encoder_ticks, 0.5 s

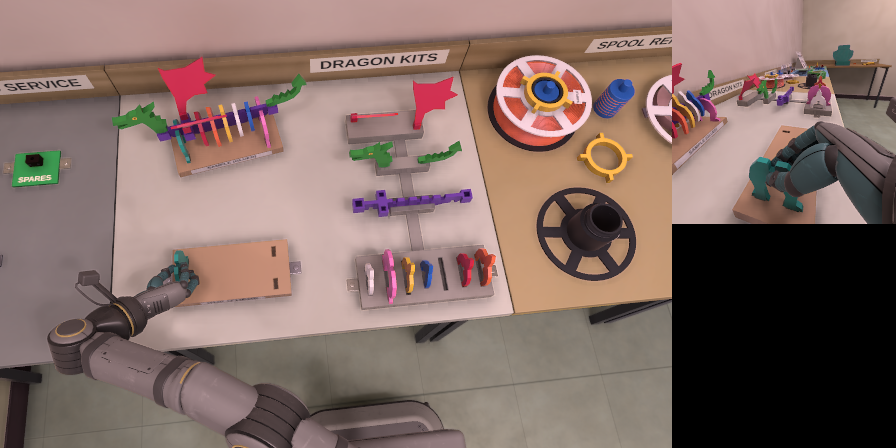R joints -50 70 25 40 106 -101 -1, 489 365 85, 72 -5 -69, -7 -100 0, 7, tips 13 28 105, 18 47 106, 4 48 105. Torso joints 503. Base. Camera 213 139 981, 35 -6 -93, -11 -99 3
1481,2846,2330,2499,3252,896,2032,7,13,28,105,18,47,106,4,48,105,503,0,0,2048

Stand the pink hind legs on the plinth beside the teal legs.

1578,2580,2352,2884,3308,941,2136,16,13,24,104,18,54,105,4,53,105,503,0,0,2048
